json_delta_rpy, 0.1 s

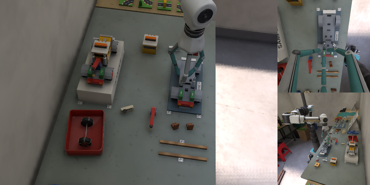R 504 -231 125, 2 0 -100, -97 25 -2, 27, tips 0 -20 199, 17 10 200, -18 10 199. Camera 372 553 1016, 22 -58 -79, -92 -39 3

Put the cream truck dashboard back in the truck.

{"arm": {"position": {"x": 17.5, "y": 16.7, "z": -0.3}, "rotation": {"roll": 0.0, "pitch": 0.1, "yaw": -0.1}, "grip": 0.15}}
